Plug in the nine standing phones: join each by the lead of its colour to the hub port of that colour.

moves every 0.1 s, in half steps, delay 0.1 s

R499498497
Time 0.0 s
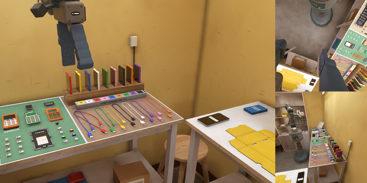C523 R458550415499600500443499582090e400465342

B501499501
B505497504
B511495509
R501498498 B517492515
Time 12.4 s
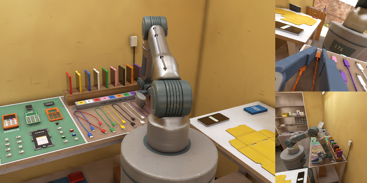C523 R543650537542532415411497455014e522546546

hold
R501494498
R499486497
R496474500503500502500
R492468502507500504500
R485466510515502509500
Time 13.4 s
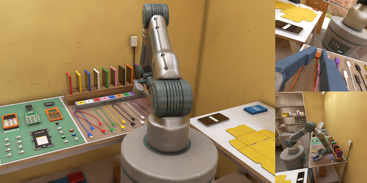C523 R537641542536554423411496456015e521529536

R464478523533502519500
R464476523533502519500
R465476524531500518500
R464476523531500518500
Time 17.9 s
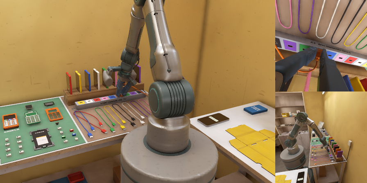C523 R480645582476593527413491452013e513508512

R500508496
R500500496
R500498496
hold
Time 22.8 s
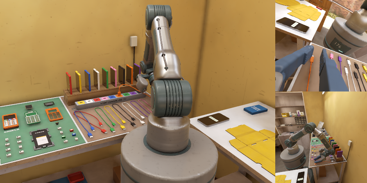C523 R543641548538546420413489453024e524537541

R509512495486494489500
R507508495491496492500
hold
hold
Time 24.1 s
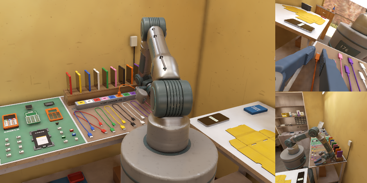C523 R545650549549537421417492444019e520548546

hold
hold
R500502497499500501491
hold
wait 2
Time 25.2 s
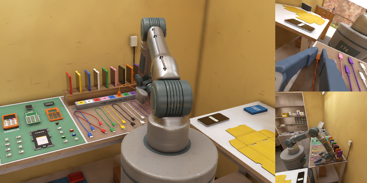C523 R545649549549537421417492444011e520547546

R491460508501500510500
R484456518504500518500
R479454527506500527500
R475456536507498533500
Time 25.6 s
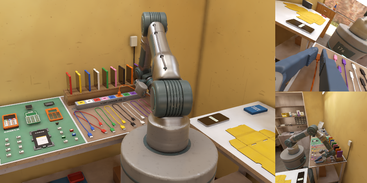C523 R542642552545545423419483444011e521539542

R470456540508494537500
R470458542508492538500
R468458540508492537500
R470458541509490538500
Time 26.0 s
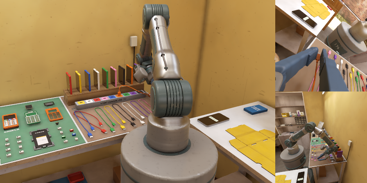C523 R536633561535559427429466438011e522532537

R470458542510488538500
R470456540510488537500
R469458541511486537500
R469456542514484535500
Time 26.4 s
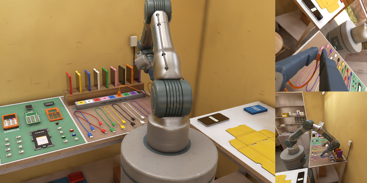C523 R530625570523572435445454430011e523526533

R468456541514484533500
R469458541513482534500
R469460543512482534500
R468464545512480532500
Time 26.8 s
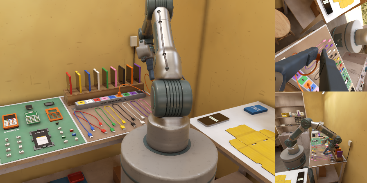C523 R524617579512582444467450420011e524522530

R467466544515480531500
R468470545516478530500
R469470545515478530500
R467472548515476528500
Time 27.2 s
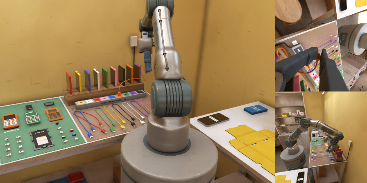C523 R517611589502589454490454412011e524521529

R466474549516476527500
R466472547517476525500
R468472546518476526500
R468470546519476527500
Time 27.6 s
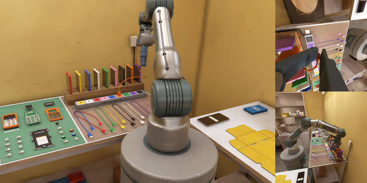C523 R510605599492593464513465407011e524522530

R467472547519474526500
R467474546519474523500
R468482545518474522500
R470496542515474523500
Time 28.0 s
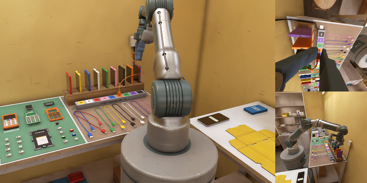C523 R503601609482595473535481408011e524525532

R472512539512476521500
R475524535510478519500
R477526531510480518500
R482522522507484513500
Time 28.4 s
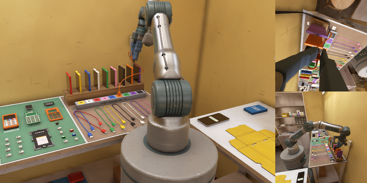C523 R498605617473593476552493415011e524532538

R489512512507490508500
R495504504504494505500
hold
R501498498500500500500
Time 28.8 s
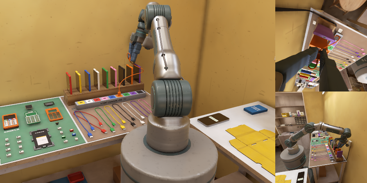C523 R497607619471593478556498417011e524534539

R499498497
hold
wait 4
R498508496499500497490
R495516497499502497500
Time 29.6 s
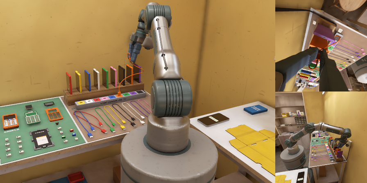C523 R496607619471593478556498417011e524534539

R495520497
R499516497
R500512496
R501510498
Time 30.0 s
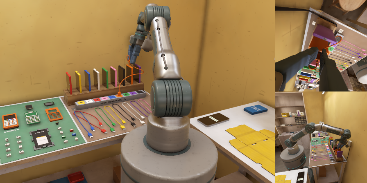C523 R496611619472593477555497417010e523535540

R501506498
R501506498
hold
hold
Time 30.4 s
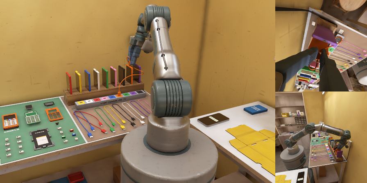C523 R496612619471593478555497417010e523535540

hold
R498506496501500496500
R496510495502500494500
R496516495
R498520496
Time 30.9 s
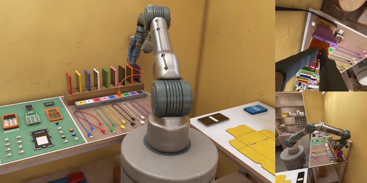C523 R496613619473594478555496417010e523535540

R498520496501500498500
hold
R500508496498500499500
R502500497496498502500
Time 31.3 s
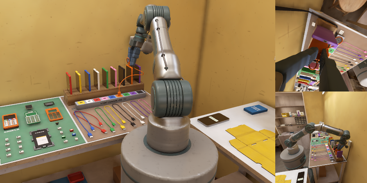C523 R496613619473594479555497417010e523535540

R502498497
hold
hold
R501496496500500500514
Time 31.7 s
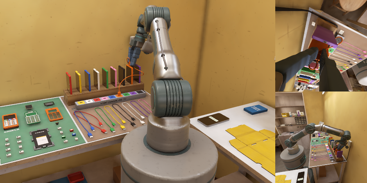C523 R496613619472593477556497417010e523536540

hold
hold
hold
R499498497
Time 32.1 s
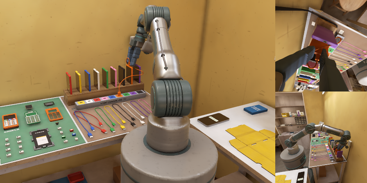C523 R496613619472593477556497417024e523536540

hold
R501492498
R507478500
R512466503
R514460504
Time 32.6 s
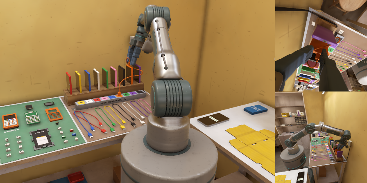C523 R497611619472593477556496417024e524536540

R512466503
hold
hold
hold
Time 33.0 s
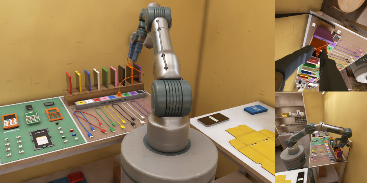C523 R498606620472593477556497417024e525536540

hold
R502486497
R502472497498502499500
R507458490497506498500
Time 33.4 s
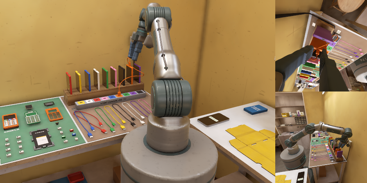C523 R499604620472593477556496417024e525536540

R510456480493510496500
R515464465489516491500
R516480449483520485500
R518492437480524482500
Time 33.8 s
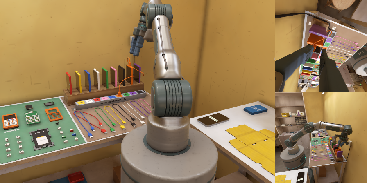C523 R501597614475593473546487412024e525531537

R520498434480528482500
R522498433480528479500
R523498434481528479500
R520498435483526477500
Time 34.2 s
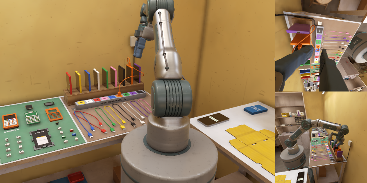C523 R505597602482592464526469408024e525523531

R520498435482526476500
R521500434483526478500
R521500433484526477500
R522506434485524476500
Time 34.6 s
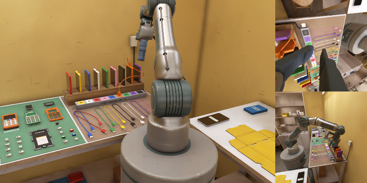C523 R510598589489589457502456410024e525516525

R520512437483524474500
R518522443484524475500
R518530444483522474500
R517536445483522472500
